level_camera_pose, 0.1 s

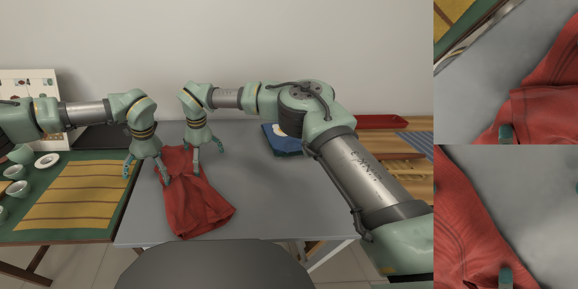R -54 463 453, 4 100 3, 79 -2 -61, 140, tips 0 -78 146, 68 39 146, -67 39 146. L -224 465 392, -9 100 -4, 11 5 99, 142, tips 0 80 147, 69 -40 147, -70 -40 147. Base. Camera 485, 0 67 75, 100 0 0
R486616363504600503579498439140t500500500i500500500m500500500 L444616348491600496511505599142t500500500i500500500m500500500 B500500500

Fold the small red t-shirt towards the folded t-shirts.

R486616363504600503579498439139t500501500 L444617348490599496511505599142t500499499i501500500m500502501
